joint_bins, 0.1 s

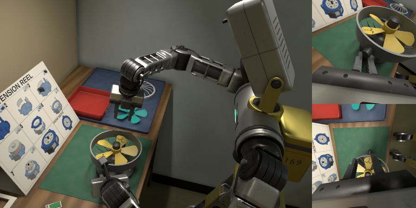R joints 95 13 -83 83 -96 102 144, 485 -37 1046, 13 -12 -98, -96 -25 -10, 40. L joints 20 45 -25 108 -101 55 -35, 479 147 916, 42 -71 -57, -86 -51 0, 12. Torso joints 425. Base. Camera 259 761 1670, 12 -82 -56, -97 -22 12

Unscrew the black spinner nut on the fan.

126 115 130 114 131 127 140 94 128 128 128 128 128 128 128 0 128 128 128 128
